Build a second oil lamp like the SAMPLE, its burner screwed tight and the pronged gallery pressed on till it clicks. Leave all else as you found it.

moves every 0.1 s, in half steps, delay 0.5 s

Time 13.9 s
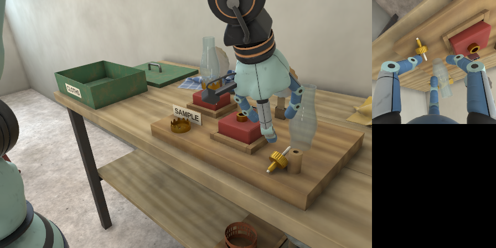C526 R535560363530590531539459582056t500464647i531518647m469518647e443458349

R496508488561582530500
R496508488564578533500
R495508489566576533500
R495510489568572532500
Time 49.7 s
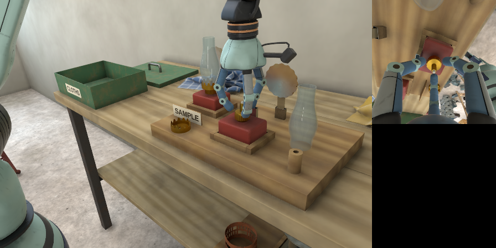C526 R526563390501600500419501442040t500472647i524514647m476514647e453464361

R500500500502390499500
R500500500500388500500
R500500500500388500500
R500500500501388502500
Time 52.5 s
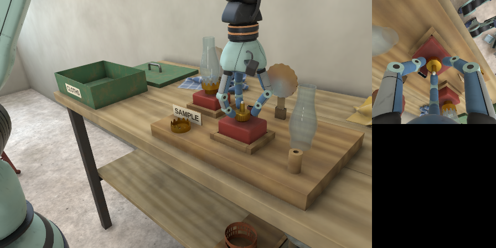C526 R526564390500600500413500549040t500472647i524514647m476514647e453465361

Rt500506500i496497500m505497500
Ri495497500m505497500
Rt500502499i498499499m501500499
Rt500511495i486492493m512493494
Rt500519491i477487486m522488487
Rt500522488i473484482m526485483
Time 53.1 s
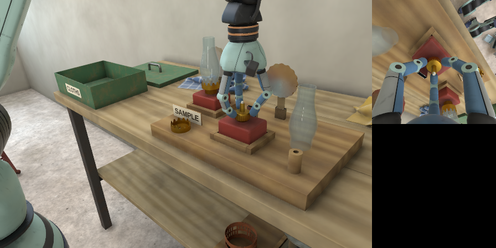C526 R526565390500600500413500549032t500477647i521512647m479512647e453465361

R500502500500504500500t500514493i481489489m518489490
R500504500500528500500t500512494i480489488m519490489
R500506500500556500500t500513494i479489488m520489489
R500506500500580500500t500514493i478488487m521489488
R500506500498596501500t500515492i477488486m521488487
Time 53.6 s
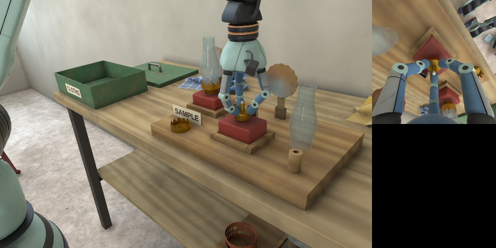C526 R526564390500600500413500549019t500484644i516509645m484509645e453465361

R500506500498604501500i476487485m522488486
R502506499500604500500t500516491i476487484m523487485
R502506499500604500500t500517491i475486483m524487484
R500506500500604500500t500518490i474486482m525486483
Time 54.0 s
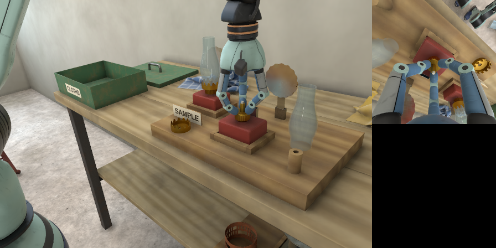C526 R526564390501600500437500578019t500484645i516508645m484509645e453465361

R500506500500606500500t500519489i473485481m526485482
R499506498500606500500i472485480m527485481
R499506498500604500500
R499506498500604500500
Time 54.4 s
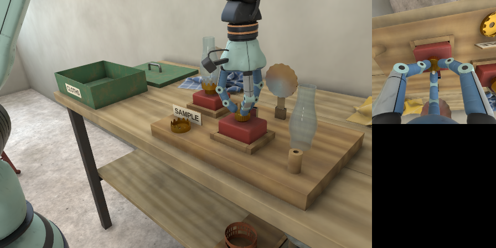C526 R526564391500600500509500600019t500484645i516508645m484509645e453465361

R499506498501604502500
R499506498500604503500
R499506498498604501500
R497506500500606500500
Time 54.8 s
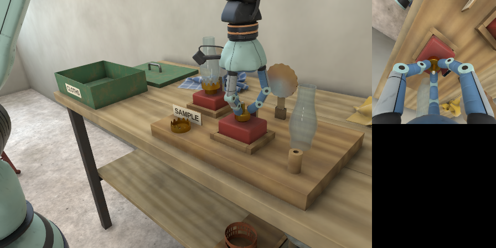C526 R526564391501600500570499571019t500484645i516508645m484509645e453465361

R497506500500604500500
R499506498498604501500
R498506501498604501500
R498506501500606500500
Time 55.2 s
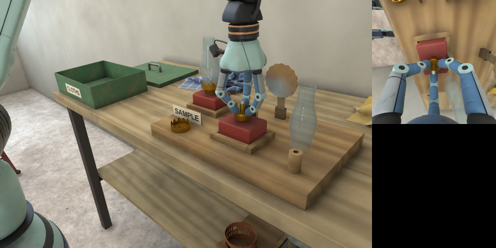C526 R526564390500600500600500501019t500484645i516508645m484509645e453465361

R498506501500606500500
R498506501500604500500
R498506501500604500500
R498506501501604502500
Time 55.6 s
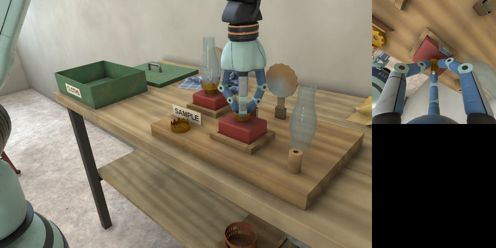C526 R526564390500600500572500430019t500484645i516508645m484509645e453465361

R498506501501606502500
R498506501498602501500
R500506503498590501500
R501506502500570500500
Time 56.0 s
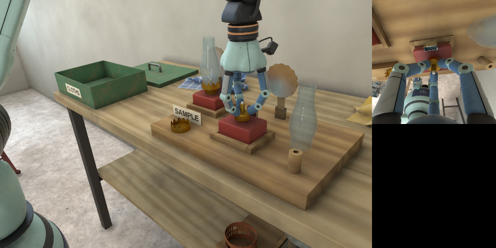C526 R526564390501600500502500400019t500484644i516508645m484509645e453465361

R500506500500540500500
R500506500500516500500
hold
hold
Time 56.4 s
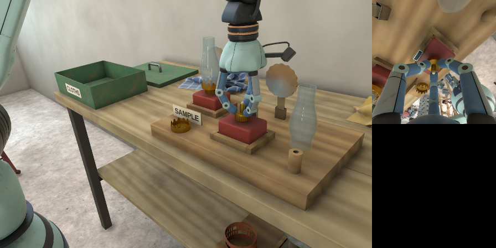C526 R526564390500600500432500427019t500484644i516508645m484509645e453465361

hold
Rt500513493i479489487m520489488
Rt500500499i495498497m505497497
Rt500490502i506505501m494504501
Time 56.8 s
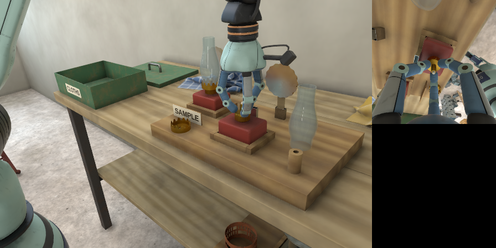C526 R526564390500600500416500446019t500484645i516508645m484509645e453465361

Rt500488502i508506501m492505501
Rt500487503i510507502m490506502
Ri506504501m494504501
Rt500499501i502501501m498501501
R500498500m501500500
R501492502t500501500i499499500
R501488502500494500500
R500490500500468500500
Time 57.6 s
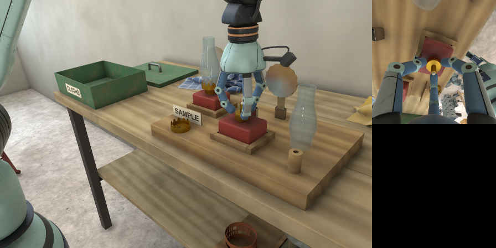C526 R526565390500600500416500446037t500473646i522513646m477513646e454465361

R499496498500440500500
R500498500500414500500
R500500500500398500500
R500500500501390502500
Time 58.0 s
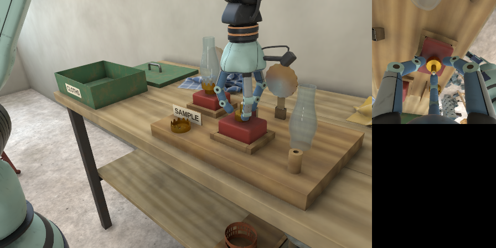C526 R526564390500600500416500446041t500472647i525514647m476514647e453465361

R500500500501388502500
R500500500500388500500
R500500500500388500500
R500500500500390500500
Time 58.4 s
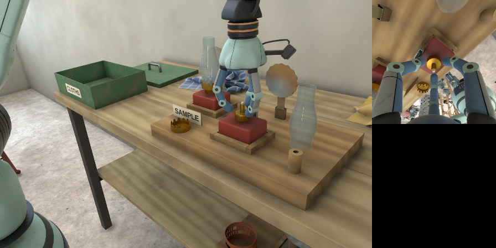C526 R526563390500600500445500417040t500472647i524514647m476514646e453464361

R500502500500390500500
R500500500500388500500
R500500500501388502500
R500500500501388502500
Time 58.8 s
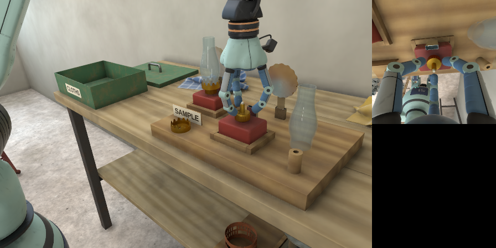C526 R526563390500600500525500403040t500472647i524514647m476514646e453465361

R500500500500388500500
R500500500500390500500
R500500500500388500500
R500500500500388500500
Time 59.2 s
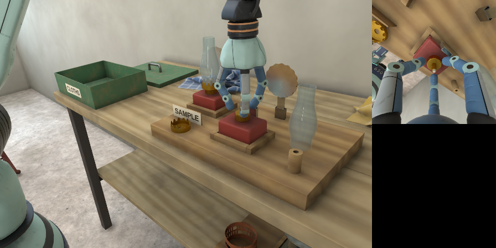C526 R526563390500600500589500454040t500472647i524514647m476514646e453464361

R500500500500388500500
R500500500500388500500
R500500500500388500500
R500500500500388500500
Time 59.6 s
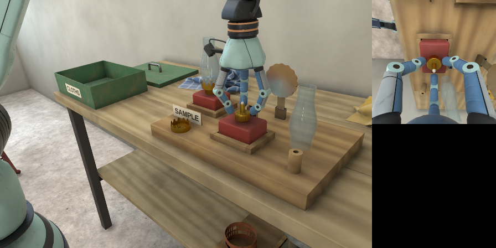C526 R526563390500600500593500537040t500472647i524514647m476514646e453464361

R500500500500388500500
R500500500500388500500
R500500500500392500500
R500504500500406500500
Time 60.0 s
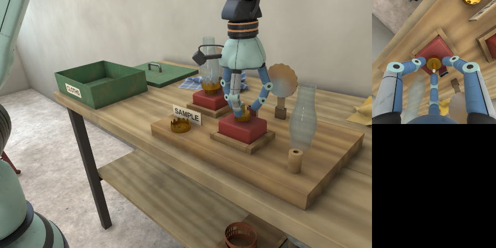C526 R526563390500600500524500597040t500472647i524514647m476514646e453464361

R500508500500424500500
R500510500500458500500
R500508500500486500500
R500504500
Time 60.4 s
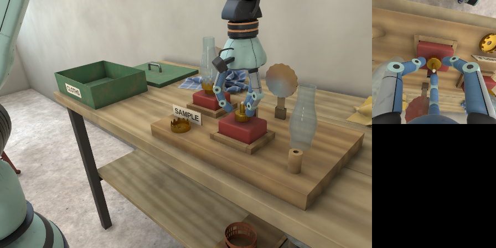C526 R526563390500600500452500588040t500472647i524514647m476514646e453464361

R500502500
hold
hold
Rt500506500i495497500m505497500
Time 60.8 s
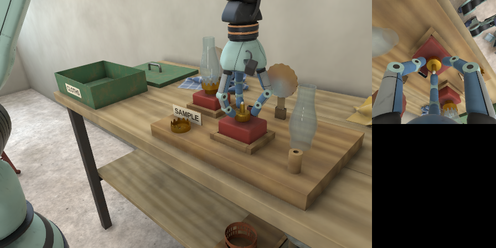C526 R526564390500600500413500549040t500472647i524514647m476514646e453465361

Rm508495500
Rt500506500i495497500m504497500
Ri495497500
Rt500506498i494497497m506496497
Rt500515493i483490490m518489490
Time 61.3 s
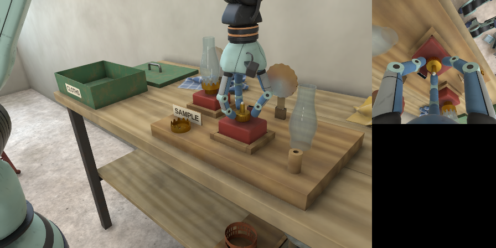C526 R526565390500600500412500548039t500472647i524514647m476514646e454465361

R500500500500504500500t500519490i478487486m524486486
R500502500500528500500t500515493i483490491m518489490
R500506500500556500500t500508496i487493493m514492493
R500506500498582501500t500509496i485492492m515491492
R500506500498596501500t500510495m516491491
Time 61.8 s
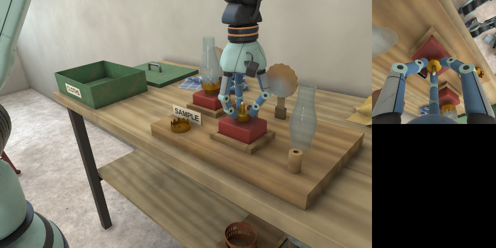C526 R526565390500600500413500548028t500478647i519511647m481511646e453465361

R500506500500602500500i483491491m517490491
R499506498500604500500t500511494i482491490m518490490
R499506498501604502500t500512494i481490489m519489489
R499506498501606502500t500513493m520489488
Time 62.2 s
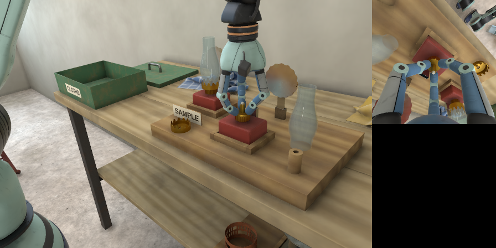C526 R526564390501600500425500566019t500484644i516509645m484509645e453465361

R499506498498606501500t500514493i480489488m521488487
R499506498498604501500t500515492i479488486m522488486
R499506498500604500500i478488486m523487486
R499506498500604500500t500516491i477487485m524487484
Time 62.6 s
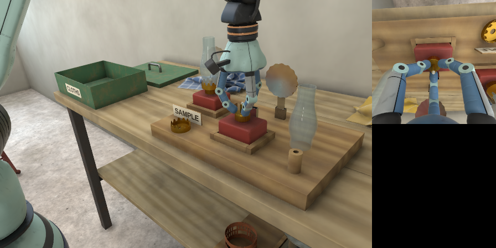C526 R526564391501600500489500599019t500484644i516509645m484509645e453465361

R499506498500604503500
R497506500500606503500t500518490i475486483m525485483
R497506500500604500500m526485482
R497506500500604500500t500519489i473485481m527485481
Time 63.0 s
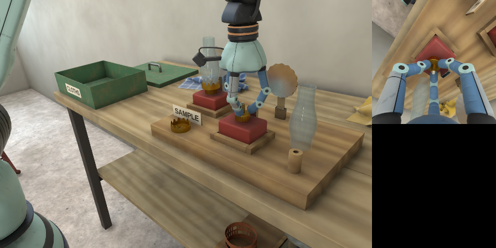C526 R526565391500600500563500578019t500484644i516509645m484509645e453465361

R498506501500604500500
R498506501500604500500
R498506501501604502500
R498506501501606502500
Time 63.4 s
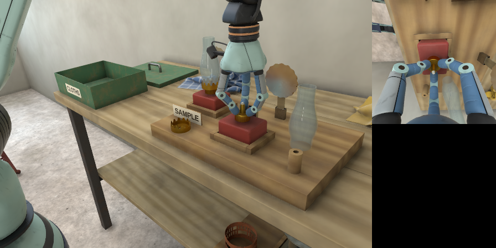C526 R526565390500600500600500501019t500484644i516509645m484509645e453465361

R498506501498606501500
R498506501500604500500
R498506501500604500500
R498506501500604500500
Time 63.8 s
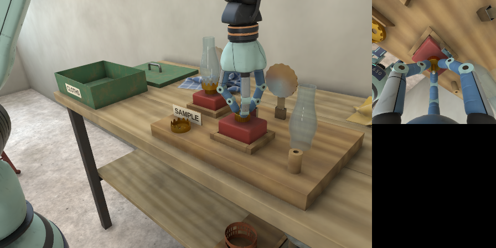C526 R526565390501600500572500431019t500484644i516509645m484509645e453465361

R500506503500604500500
R501506502500602500500
R501506502500590500500
R502506499501572502500
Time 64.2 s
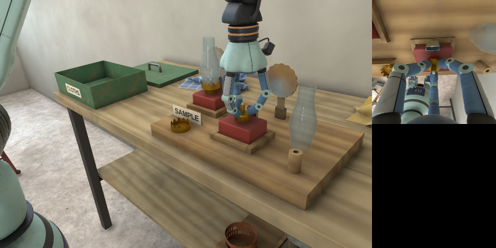C526 R526565390500600500511500401019t500484644i516509645m484509645e453465361

R502506499501542502500
hold
R500506500498506501500
hold
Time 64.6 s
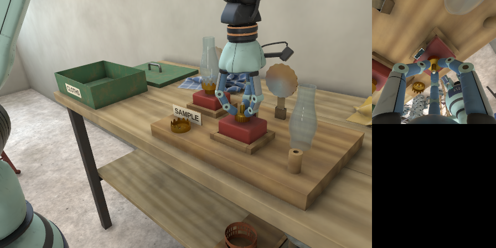C526 R526565390501600500439500421020t500484644i518507645m487511645e453465361

hold
R500498497i470490481m522479482
R500492497t500509494i478495488m514484488
R502492499t500491501i498506498m495496499
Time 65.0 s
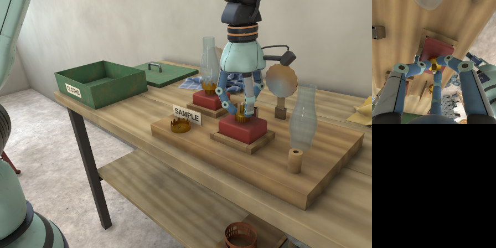C526 R526565391500600501417501445021t500484644i520503645m489516645e453465361

R500494500500500500500t500478503i512514502m480505502
Rt500476503i519517503m475508503
Rt500485502i516513503m481507503
Rt500495500i507506501
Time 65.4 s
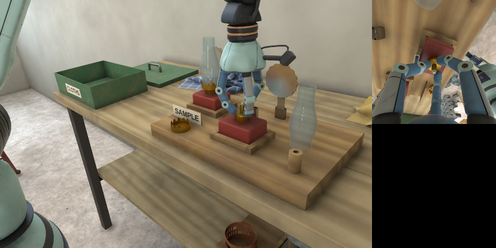C526 R526565391500600500416500446021t500484644i520502645m489516645e453465361

R500496500i502502500
R500478500
R498460501500496500500
R491456504500472500500
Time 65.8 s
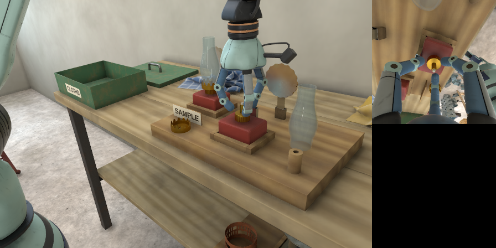C526 R526563390500600500416500446048t500466647i527513646m475517646e453465361

R480460510500444500500
R465476516500418500500
R452490523500400500500
R447502526501394502500
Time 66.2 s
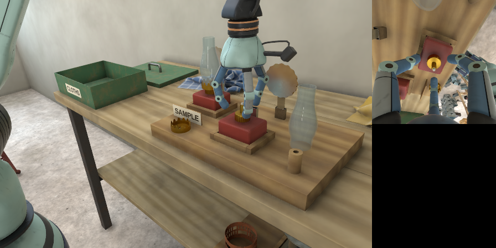C526 R526561390500600500416500446062t500461647i534519647m466520647e452464361

R447508526501390502500
R448514523501390502500
R446518524500392500500
R447518526500392500500
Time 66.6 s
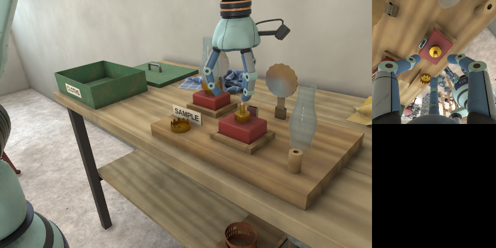C526 R522553392501600500443500418063t500461647i534519646m466520647e447461359

R449520525501390502500
R452524523501390502500
R454526521501390502500
R460528519500392500500
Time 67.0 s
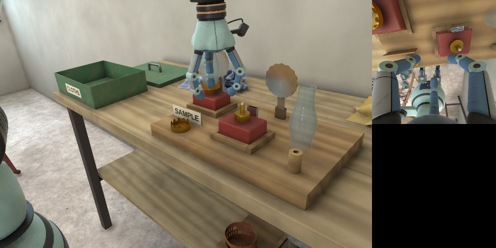C526 R510555398500600500521500402063t500461647i534519646m466520647e440459358

R465528516500392500500
R474528512501392502500
R483526507501394502500
R489522505500410500500
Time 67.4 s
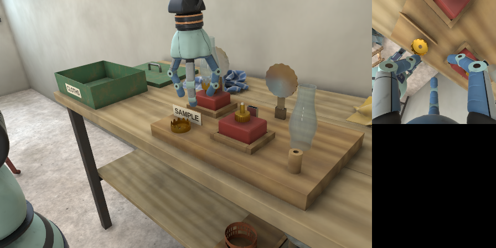C526 R499560403500600500587500450063t500461647i534519646m466520647e436457358

R495518504500430500500
R498510501498460501500
hold
R500500500
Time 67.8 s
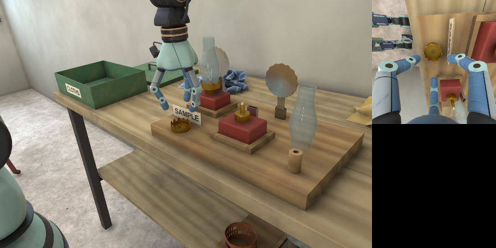C526 R491566407500600500595500530063t500461647i534519646m466520647e436457358

hold
R500502500
R500512500
R498524501
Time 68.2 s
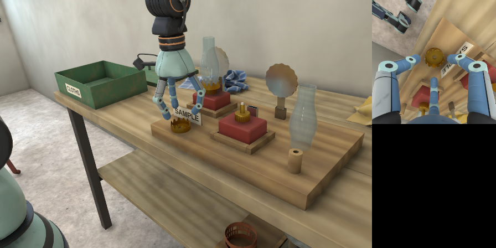C526 R489570408500600500568500574063t500461647i534519646m466520647e437458360

R500532503
R500532503
R498528501
R499522498
R500516500
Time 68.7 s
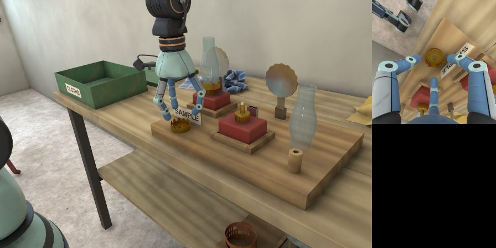C526 R489571408500600500567500574063t500461647i534519646m466520647e438458361

R501510502
hold
hold
R499500498
